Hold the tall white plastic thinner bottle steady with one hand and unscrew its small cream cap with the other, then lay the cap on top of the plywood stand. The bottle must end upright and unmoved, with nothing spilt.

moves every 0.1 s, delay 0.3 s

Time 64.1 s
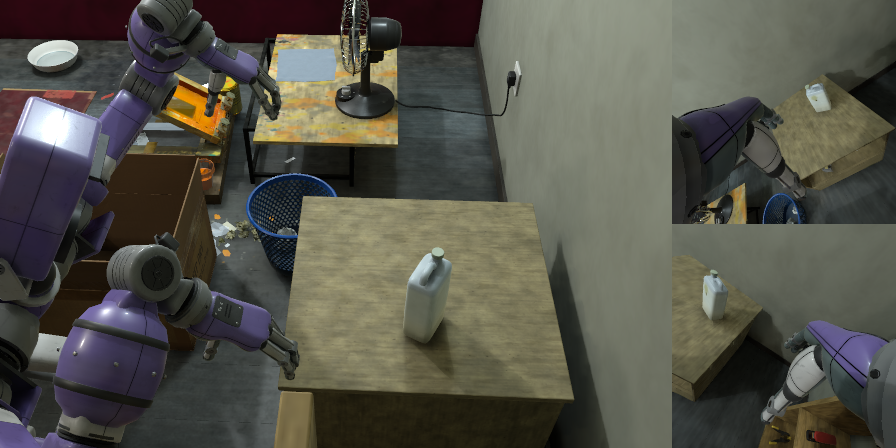C546 R466705377500600500600500495096t515488623i521606624m504606625r487607622e416692317 L454685493500600500400500505096t515512623i521394624m504394625r487393622e402695531

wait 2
Li501500500r500511501
Li502500500m501500500r500542494
Li502500500m502500500r502563467
Lm502500500r503549448
Lr502521457
Lr501502478
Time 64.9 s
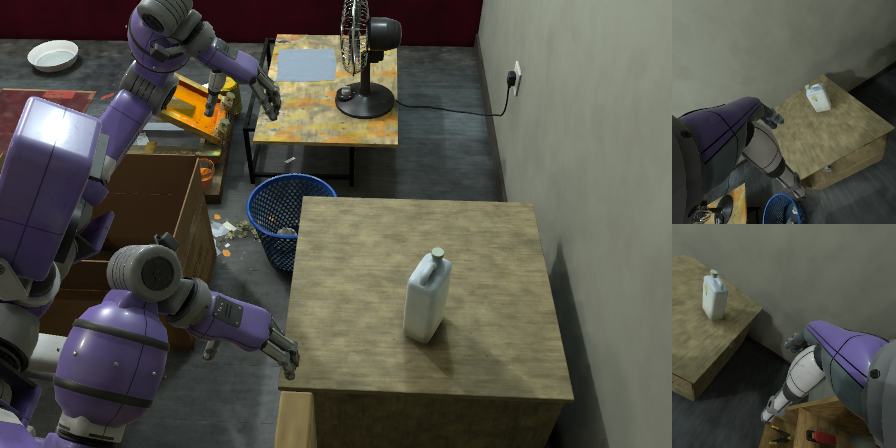C546 R466705377500600500600500495096t515488623i521606624m504606625r487607622e416692317 L454685493500600500400500505096t515512623i523395624m505394625r488440612e402695531

Lr500499492
Li500502501
R507500506t500505501i500495501m500495500r500495500 L508503497t500494501i500509501m500506500r500500499
R517499515 L520508492500500499500t500489501i500514501m500512500e513506495
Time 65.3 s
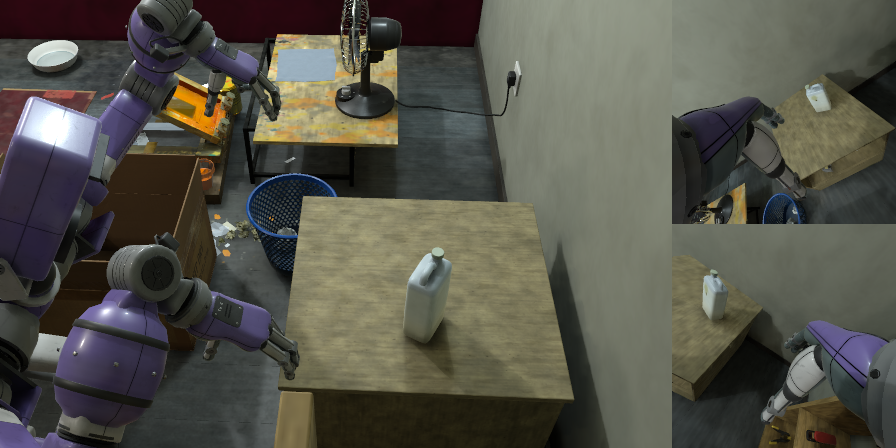C546 R466705377500600500600500495096t515488623i521606624m504606625r487607622e416692317 L454685493500600500400500505096t515512623i523394624m506394625r490460567e402695531

R527499524503501499500t500504501i500494501m500495500r500495500 L531514488500499499500t500488501i501512500m500512500
R533498529507503497500t500505500i500496500m500495500r500495500 L539517484500499498500t500487500i501510500m500512500
R535499530511505496500t500505501i500498500m500499500 L543518482500500497500t500488500i500511500m500512500
R536500530515506495500t500512502i500495501m500498500 L544518482500500497500t500487500i500510500m500512500
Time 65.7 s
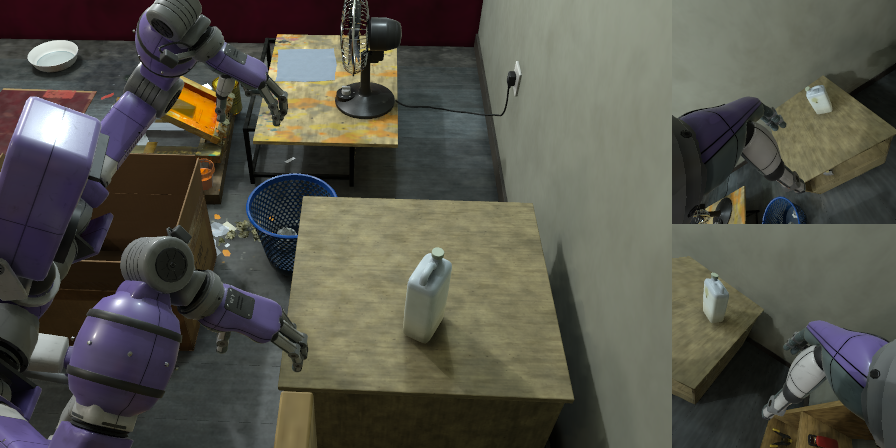C546 R473705384500600502600500494093t515493624i521600625m504601625r488601622e421691323 L462688490501600500400501505080t515502624i523408626m506405625r490460566e407697529

R535504530516506495500t500502500i500499500 L543518483500499497500t500495500i500501500m500502500
R535509530516506495500t500507500i500496500m500497500e512512515 L544518482500499497500t501485499i499506499m500506499r500500498e520503485
R534514528516506494500t500494499i500503499m500499500e511514512 L544518482500499497500t500497500i500502500m500504500r500501500e519503484
R533518527517507494500t500495499i500502500 L544518482500499497500t500492499i500506499m500506499r500500499e520503482
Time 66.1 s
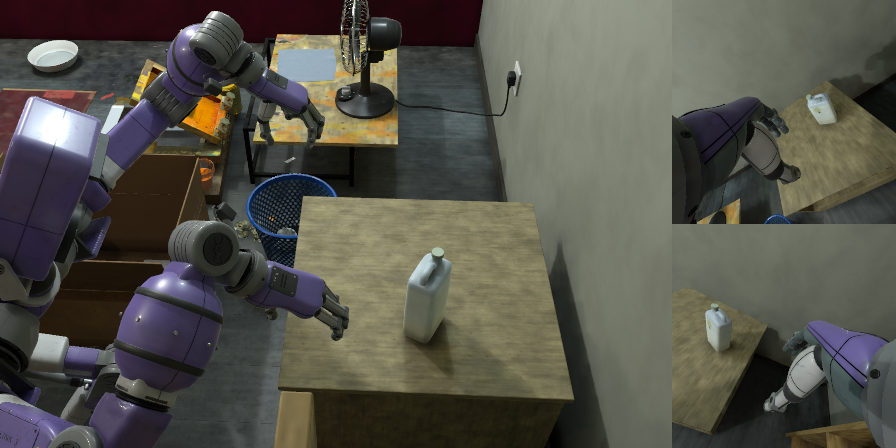C546 R489705398507598521599496485079t515502626i521595626m504598625r488598622e429694332 L481696483504600500400504504055t515488624i524419626m506417625r490460566e416699523

R532523526517507494500 L544519482500499497500t499504500i500499500m500501500r500500501
R531528524516506494500 L544519482500499497500i500499500
R528532522516506494500 L544518482500499497500
R526535520517507495500 L544518482500500497500
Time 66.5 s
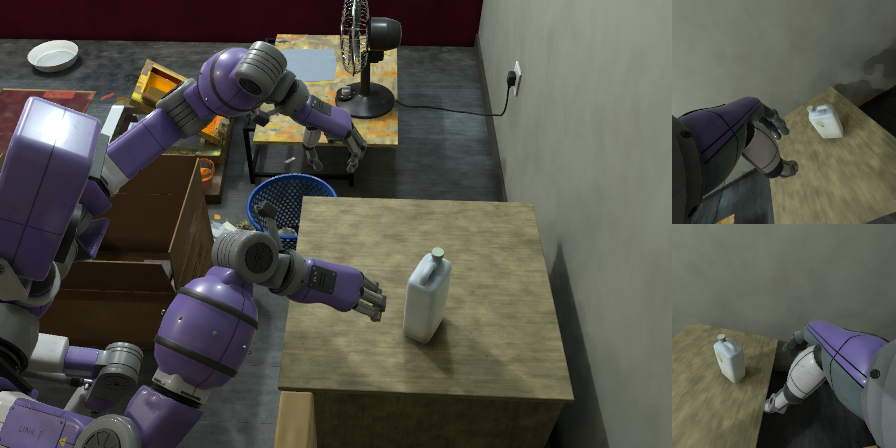C546 R504712411517589542597494475084t515497624i521597626m504597625r488598622e434702338 L500704475507600500400507503043t515481624i523423625m506422625r490460565e425700515

R524537519517507495500 L543518483500500497500
R523539518516506494500e503534508 L543518483500499497500e519501470
R523539518516506494500e502534511 L544519483500499496500e517500466
R524540518517507495500e502538517 L543520483500499496500
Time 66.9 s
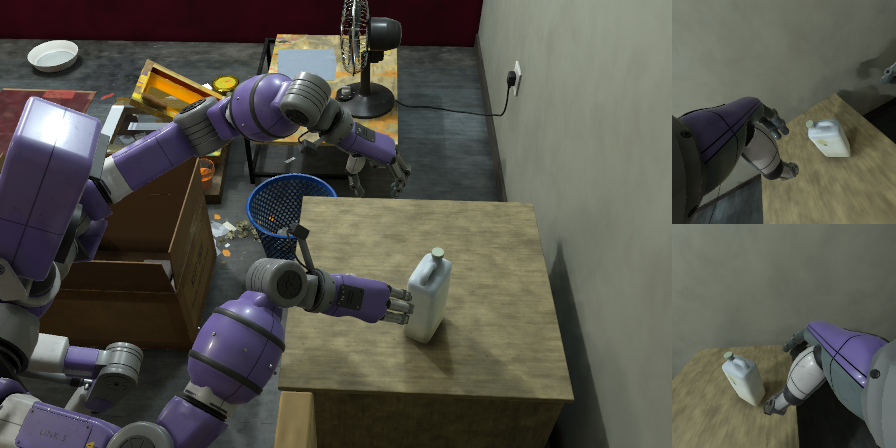C546 R516727421528575560593494464085t515497624i521597626m504597625r488598622e437717342 L520712467510600500401510502048t515485624i523422625m506422625r490460566e435703502

R523539518516507495500e501537520 L539524486500499497500
R521537517515506495500 L534528490500499497500
R518531515513505496500 L526527494500499497500
R515525512510505497500 L519523497500499497500
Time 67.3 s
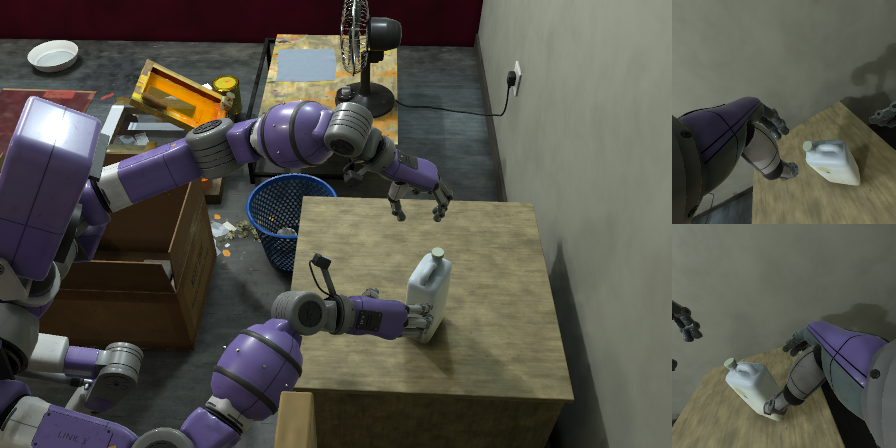C546 R527744429539556573589497454085t515497624i521597626m504597625r488598622e438732349 L538722460513599500401513501048t515485624i523422625m506422625r490460566e442703485

R509516507507503497500 L511515499
R503507503
L501500500
hold
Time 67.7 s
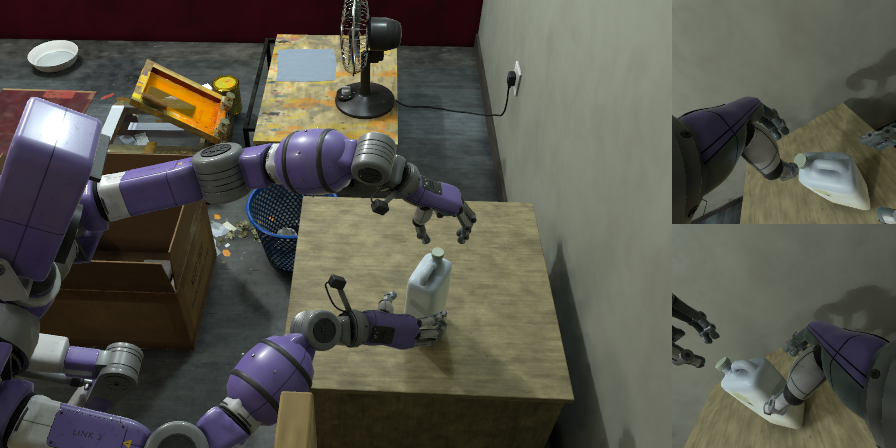C546 R534754435546543578586500449085t515497624i521597626m504597625r488598622e437742358 L547732458516599500401516500048t515485624i523422625m506422625r490460566e445707475

L500500500
hold
hold
R502500506500501500500 L499500500501505500500
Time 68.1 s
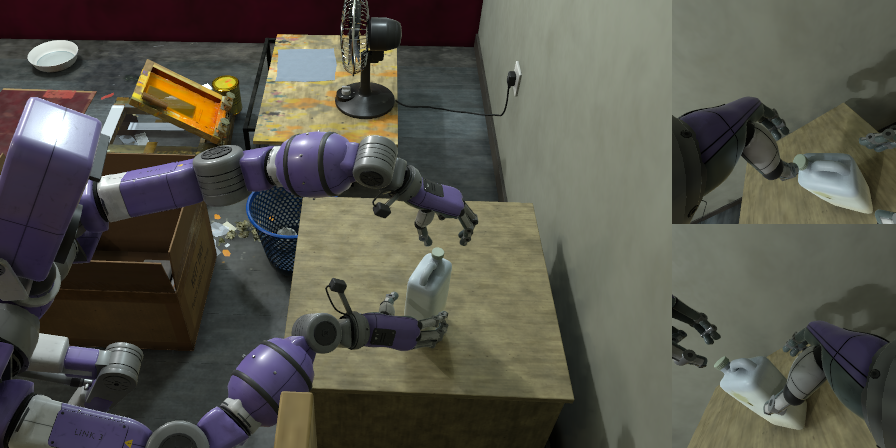C546 R534754435546542578586500449085t515497624i521597626m504597625r488598622e437743358 L547732458516599500401516500048t515485624i523422625m506422625r490460566e445707475

R504501517 L497501499502511499500
R507501524 L496502499502515499500
R509503523e503492529 L496502499502516499500
R509504519e503489526 L495502498502516500500
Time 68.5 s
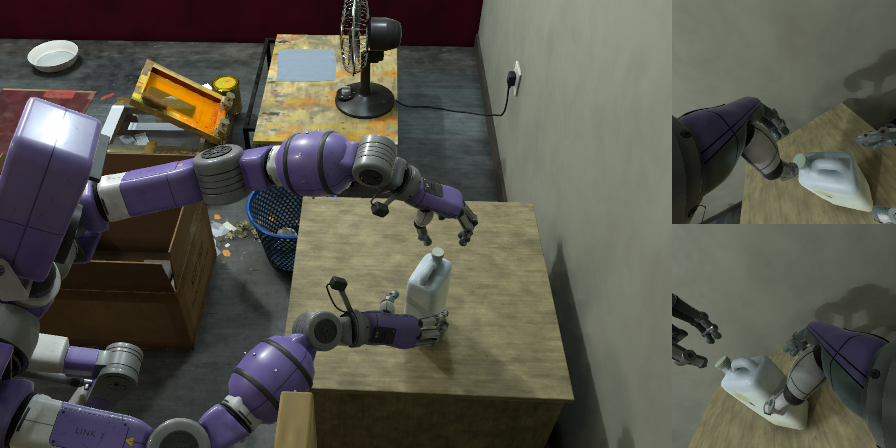C546 R535754438547542578586500448085t515497624i521597626m504597625r488598622e437743362 L547732458517599500402517508048t515485624i523422625m506422625r490460566e445708477

R508503515e502489521 L495502499502515500500
R506502510e502491515 L497501499502511499500
Re501495507 L499501500501505499500
L499500500
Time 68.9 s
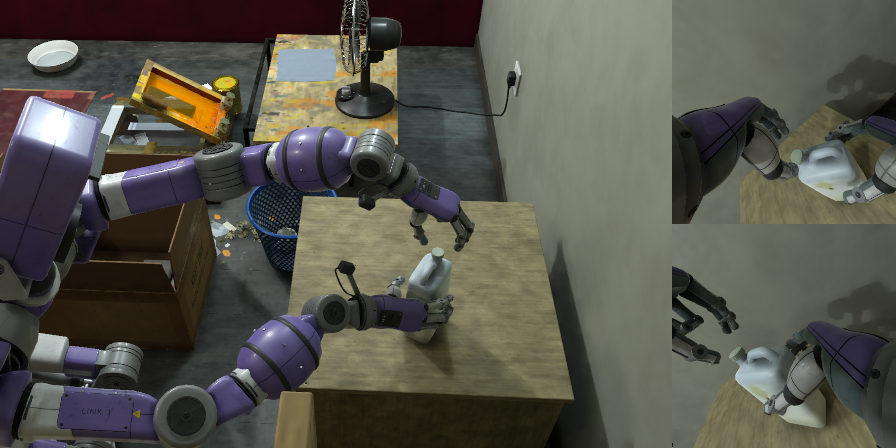C546 R538756447547542578586500448085t515497624i521597626m504597625r488598622e438739373 L545733457518598499407517531048t515485624i523422625m506422625r490460566e444709480

hold
R500501500t500501500i500501500m500499500 Lt500499500
Rt500507500i500496500m500494500r500494500 L500501500500501501500t500497500i500501500m500501500
Rt500512500i500490500m500488500r500489500 L500501500500503501500t501493500i500503500m500503500r500500498
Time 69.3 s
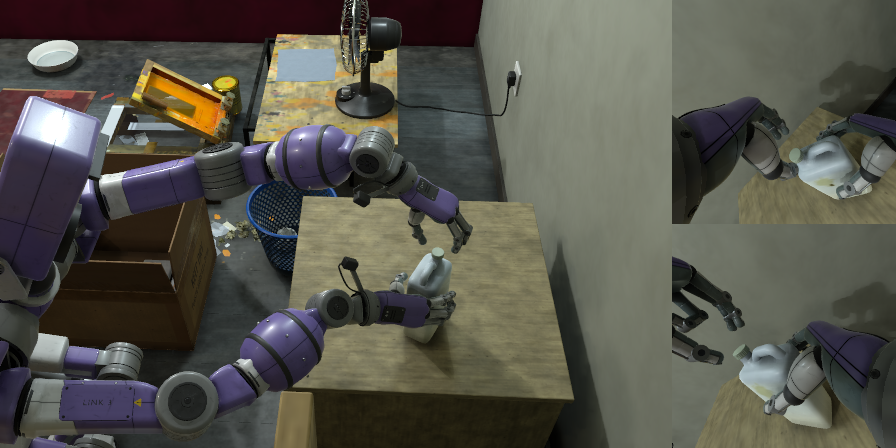C546 R539756448547542577586500448085t515497624i521597626m504597625r488598622e438737375 L544733457519598500408518536048t515485624i523422625m506422625r490460566e444710482

R501500500t500512500i500490500m500488500r500488500e501496500 L501501500501504501500t500498500i500501500m500501500r500499500
Rt500512500i500490499m500488500r500488500e501496500 L501502500501505501500t500502500r500500501
Rt500511500i500490500m500488500r500488500 Lr500500501
Rt500498500i500489500m500495500r500488500
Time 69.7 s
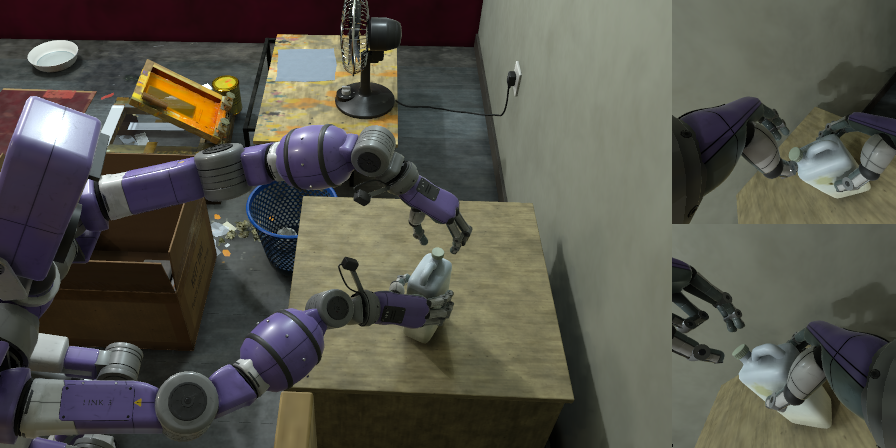C546 R539756448547542577585500448064t515508624i521588626m504586625r488587622e438737375 L544734457517598499409516539042t515480624i523423625m506423625r490460565e444709479

Rt500499500i500499500m500500499r500500499
Rt501516499i500497499m500498499r500499499
R499501500t502532495i500492498m500494498r500498499
R500503500t502537492i500485497m500491498
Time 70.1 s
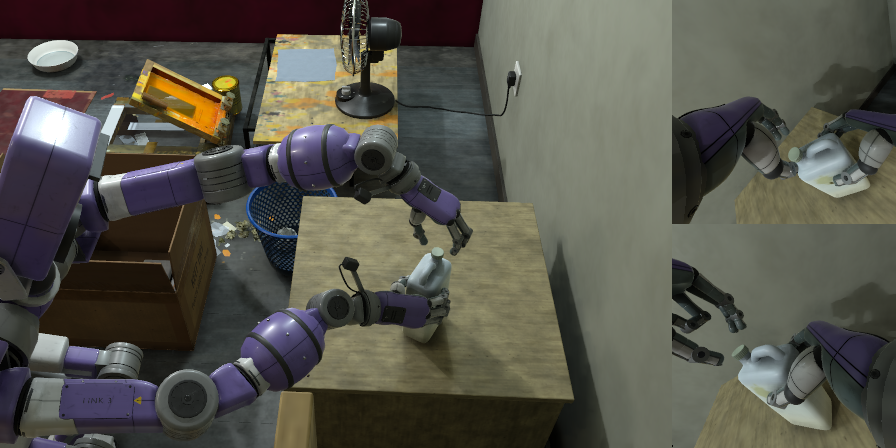C546 R540756448547542577585500448058t515506624i521579626m504579625r487578622e439737375 L544734457517599499411516542046t515484624i524423625m506423625r490460566e445708477

R500504499t502534493i499483498m500490498e502498500
Rt501535492i499481497m500487497
hold
Rm500487498
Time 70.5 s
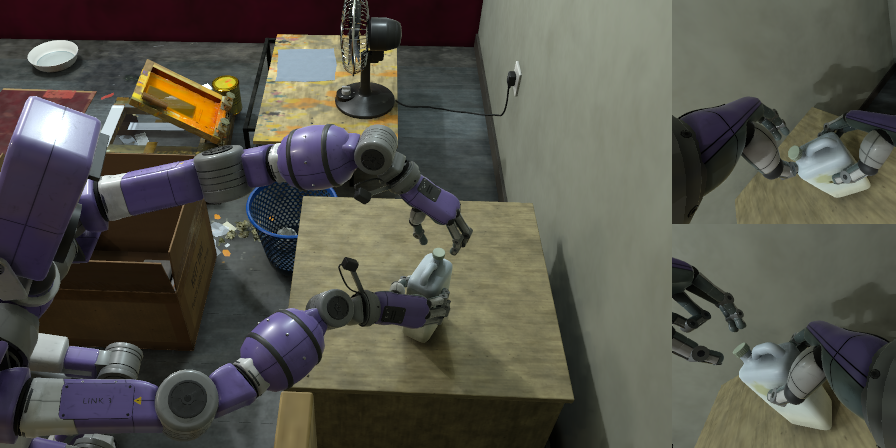C546 R539756448547542578586499448054t516512624i521581625m504581625r487580621e439736375 L544734457517599499411516542046t515484624i524423625m506423625r490460566e445708477

Lt500499500
L501505499t500494500i500506500m500505500
L501511498t500488500i500511500m500511500
L501514499t500489500i500512500m500511500
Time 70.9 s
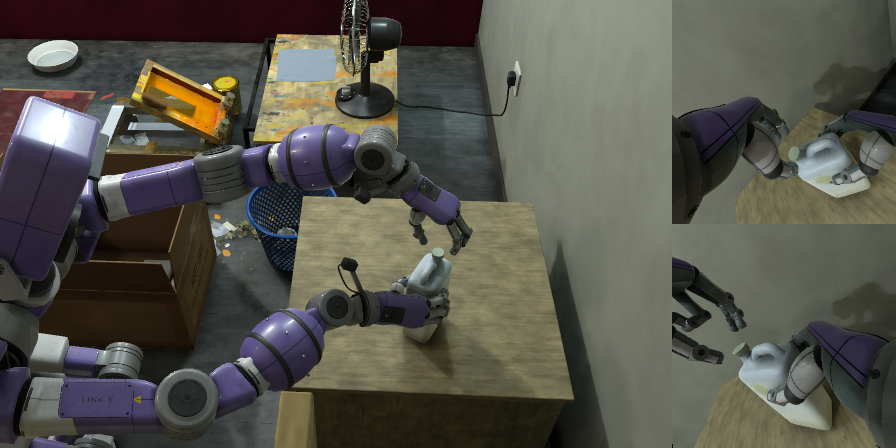C546 R539756448547542578586499448054t516511625i521580625m504580625r487580621e439736375 L544734457517599499411516542046t515484624i524423625m506423625r490460566e445708477

L501514500t500490500i500512500m500511500
L500510499t500496500i500502500m500504500
Rt499535492 L500505500t501494498i500501499m500501499r500500499
L501504500500501501500t503482494i499506497m500505497r500500497
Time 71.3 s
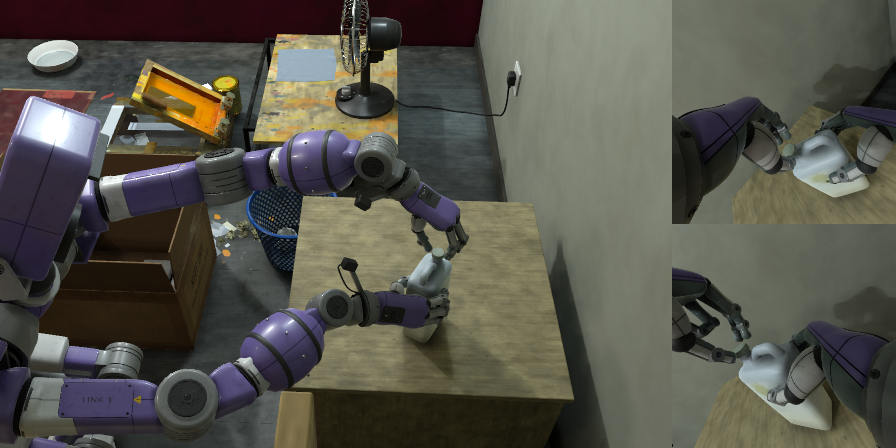C546 R539756448547542577586499448054t516511625i521580625m504580625r487580621e439736375 L544739457517599499411516542021t515472624i524436625m506435625r490460566e445712479

Lt504473489i498513495m500511494
Li498513495m500511495r500500497
Lt504473489i498515495m499513495r500500497
R500504500 Lr500500497
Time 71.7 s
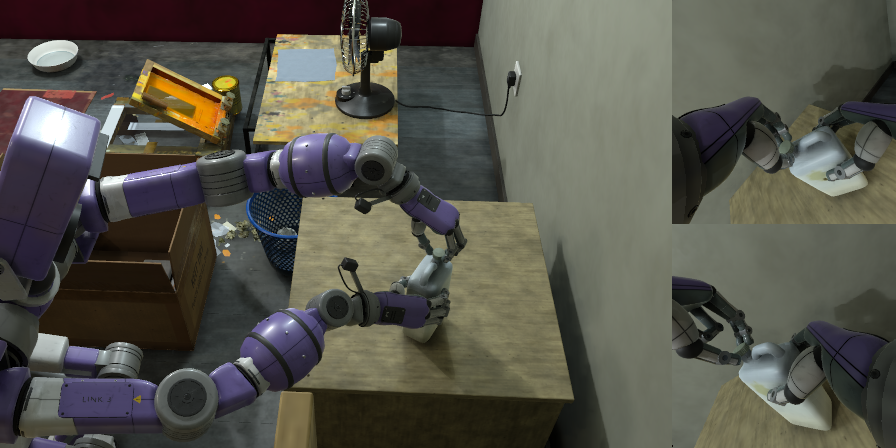C546 R539756448547542577585499448054t516512625i521581625m504580625r487580621e439736375 L544740457516599499411515543017t515468623i524437625m506437624r490460564e445712479

Li497515495r500500497
Lr500499497
L501502499500498500500
L501502499499495500500
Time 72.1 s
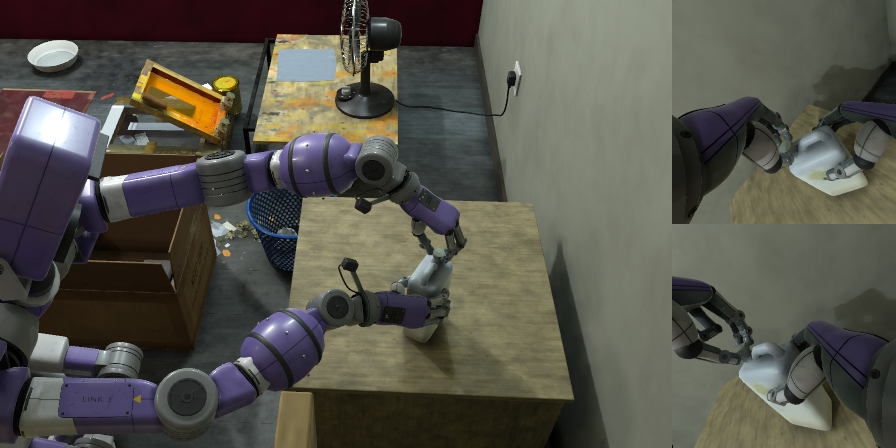C546 R539756448547542577585499448054t516512625i521581625m504580625r487580621e439736375 L544740457516599499411515543015t515468623i524437625m505438624r490460560e445712479

L501502499498490500500r500499498
Rt498534492r501496500 L501502499497486500500
L501502500497481500500
L501502500496477500500
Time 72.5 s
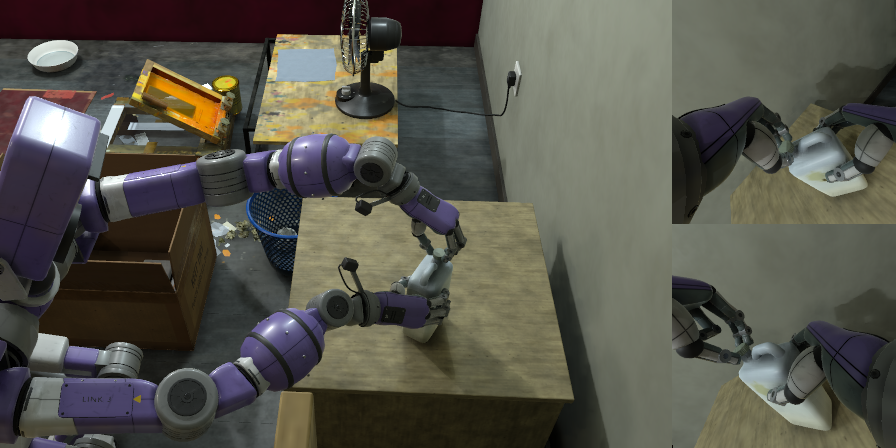C546 R539756448547542577585499448054t516512625i521581625m504580625r487580621e439736375 L544740457516599499408516535015t513468623i524438625m505438624r490458557e444713481

L501502500496474500500e500497500
L502502501496473500500t511473489r500499499
L502502501496472500500
L502502501495471501500t513472489
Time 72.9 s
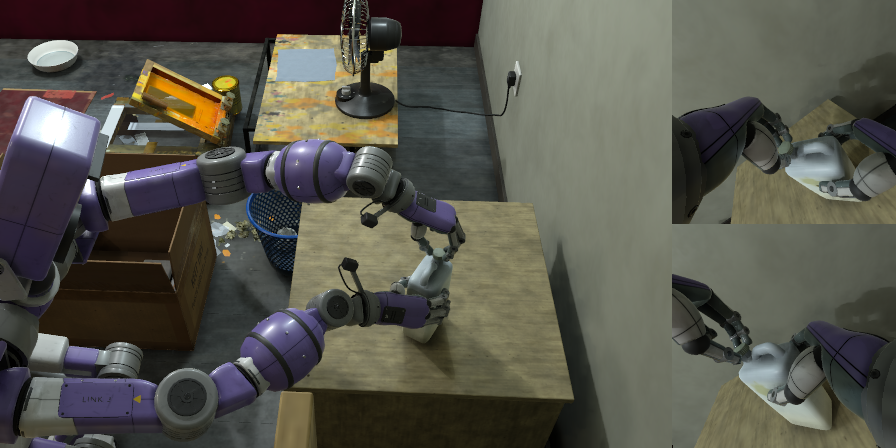C546 R539756448547542577586499448054t516512624i521580625m504580625r488581622e439736375 L544740456517599499401517503015t508468623i524439624m505437624r490458556e444713483

L502502502495472500500
L501502502496473500500t517472489i497511496m500513494
L501502502497476500500
R500504499500501501500 L502501501497479500500t520472489i498509496
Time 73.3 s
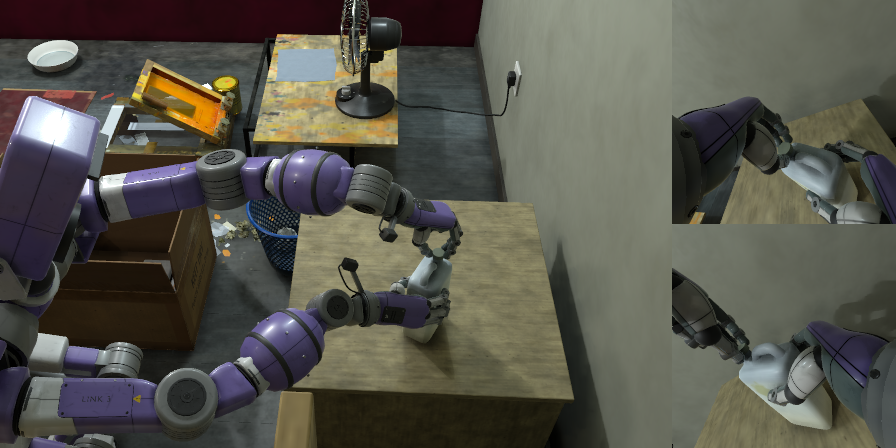C546 R539756448547542578586499448054t515512624i521580625m504581625r488581622e439736375 L545740456517599499408515463013t505468622i524441624m505437624r490457555e445711475

L501501501498485500500
R500504500 L501502501t519472488m500512495
L501502501500497500500t510471488i497514495m500510496
hold
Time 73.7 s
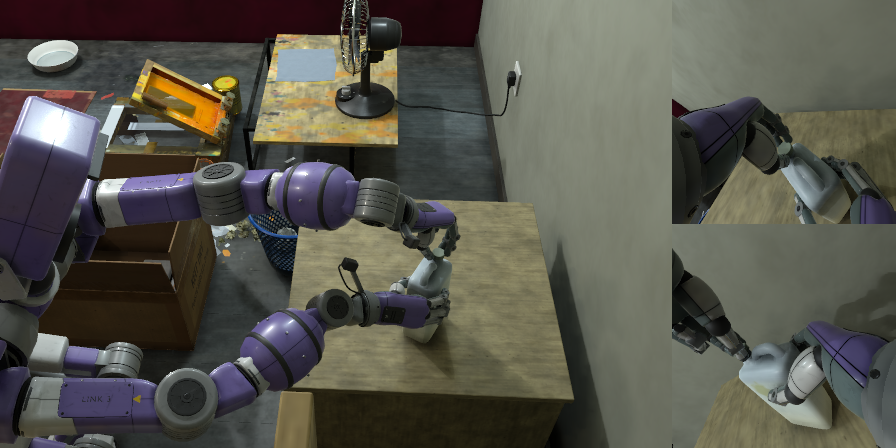C546 R540756448547542577585500448054t516512624i521581625m504581626r488581622e439736375 L545739456517599499423512437016t515469624i524439624m505439623r490457555e446709463

R499504501 L501503500
Rt497533492i500480497m501486496
Lt504473489m500508496
L501503500500501501500t501486496i498508498m500504499
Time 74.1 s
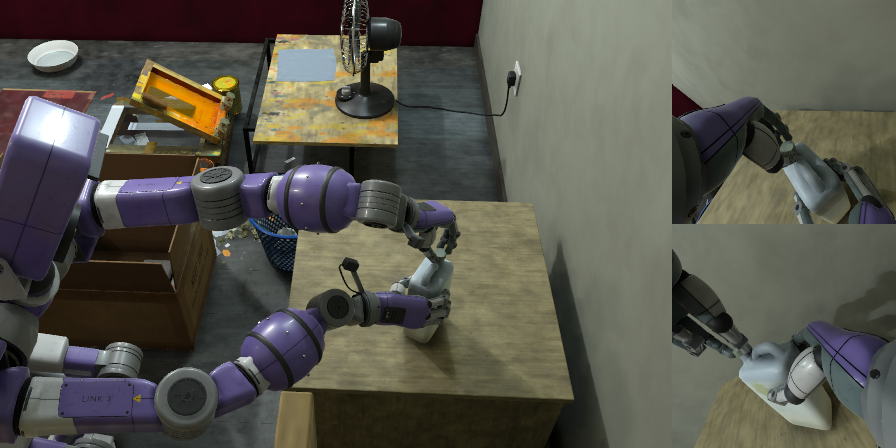C546 R540756447548542577585500448054t516512624i521581625m504581626r488581622e439736375 L545739457517599499424512436015t519469624i524437625m506440623r490457555e446708461

L501503500500502501500t499500500i500499500m500499500
L501503500499504497500t499501500
L500503500497506493500t500502500i500498500m500498500
L499504501499514494500t500502500i500498500m500497500e496511548
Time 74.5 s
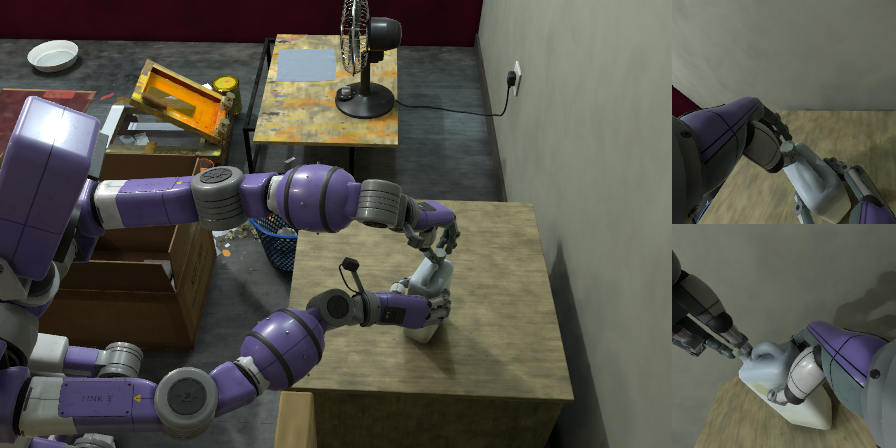C546 R540756448548542577585500448054t516512624i522581625m505581625r488581622e439736375 L545739457516599499424512437016t520470624i524437625m505440623r490457555e446708461

L500503500504525497500t500503500i500497500m500496500
L500504500508536498500t498506501i500497500m501493501r500502504
L500504500510543498500t496508501i500497500r500501505
L500504501511544499500t493510502m501497501r500501505
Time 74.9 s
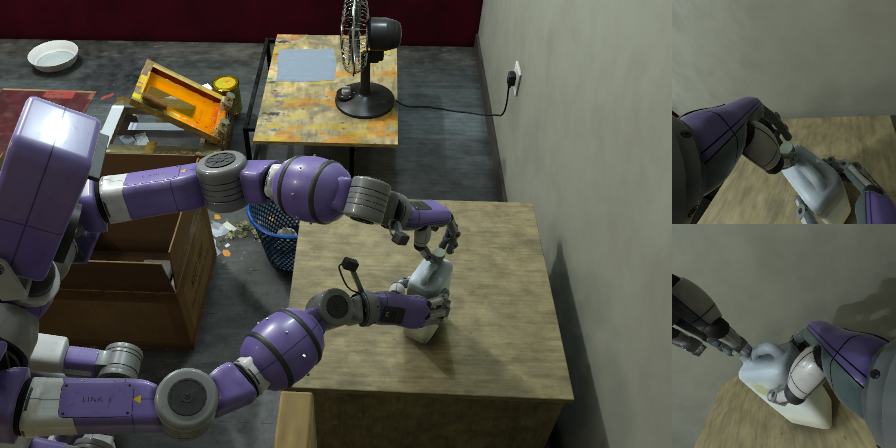C546 R539756448548542577585500447054t515511624i522580625m505580625r488581622e439736375 L545739457524597495413519455020t520470623i524434625m505437623r490457555e445712480

L501503501510541498500t494507501m500499501r500501506e496501510
L501499501508539498500t498500500r500501505
L501498502508535498500t500497500r500501504
L501500500507530498500t501497500
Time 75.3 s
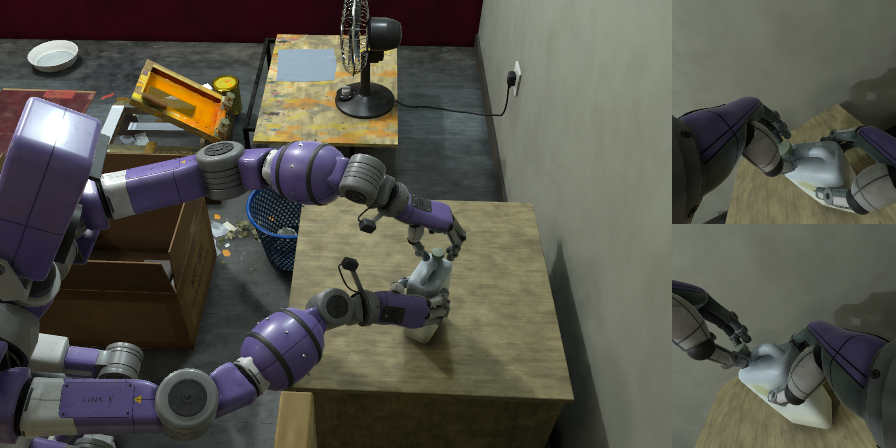C546 R539756448548542577585500447054t515511624i522580625m505580625r488581622e439736375 L545740456523597496405524519032t515479624i524431625m506431625r490459562e442715489

Rt499535492i499482497 L500500500504519499500
hold
hold
hold
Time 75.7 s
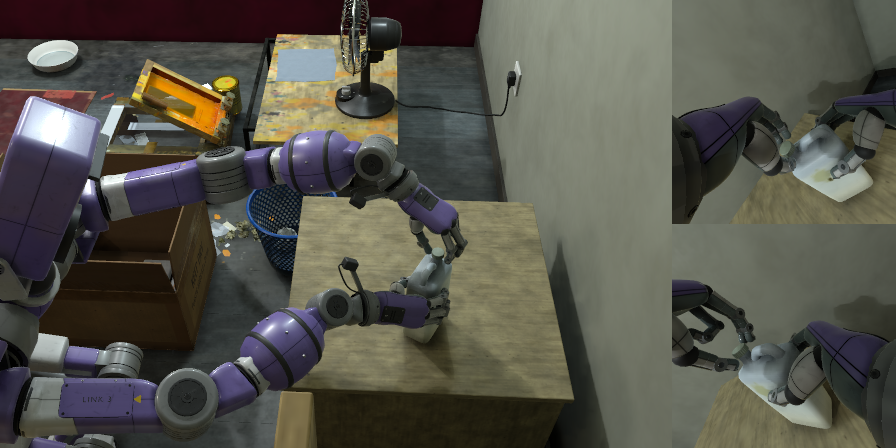C546 R539756448548542577585500448054t515511624i522580625m505580625r488581622e439736375 L545740457523597495422522559030t515476624i524431625m506431625r490460566e444712480

hold
L500501500500499500500t500498500i500501500m500502500
L500501500500498500500t500495500i500504500m500504500
L501501500499498500500m500504500
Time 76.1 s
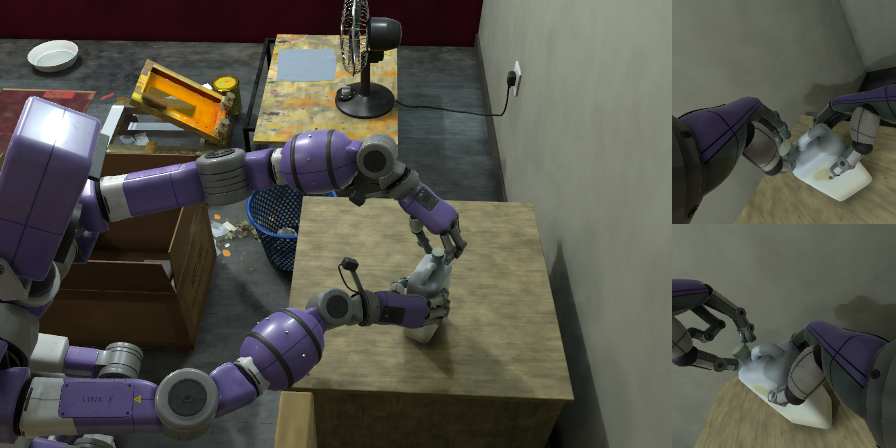C546 R539756448548542577585500448054t515511624i522580625m505580625r488581622e439736375 L545740457523597495423522560030t515476624i524431625m506431625r490460566e445712480

L501500500499497500500t500501500i500504500m500504500
L500500500499496500500t500501500i500504500m500504500
L500501500498493500500i500504500m500504500
L501501500496482501500t501496499i499500500m501500500
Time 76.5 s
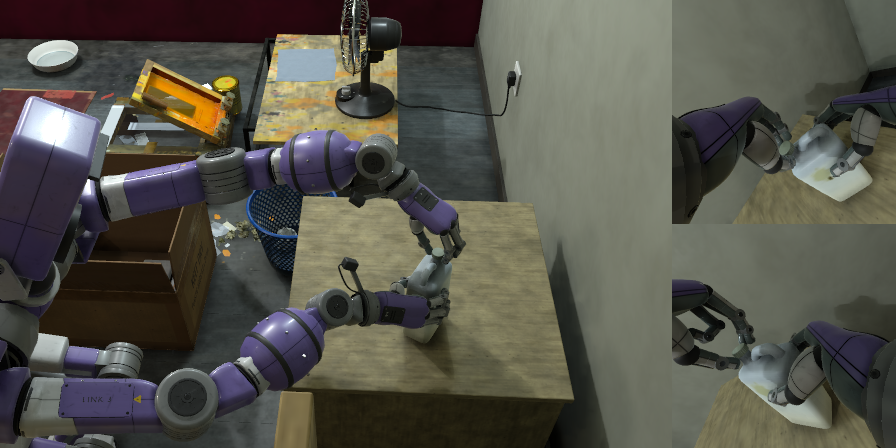C546 R539756448548542577585500448054t515511624i522580625m505580625r488581622e439736375 L545740457523597495421522557024t515474625i524435625m506436625r490460566e444713482

L501501501493471502500t501489497i499502499m500503498r500500499
L500501500491465502500t502482495i499506498m500506497r500500497e496497513
L500500499490462502500t502481495i499508497m499507497
L501499499490461502500r500500497
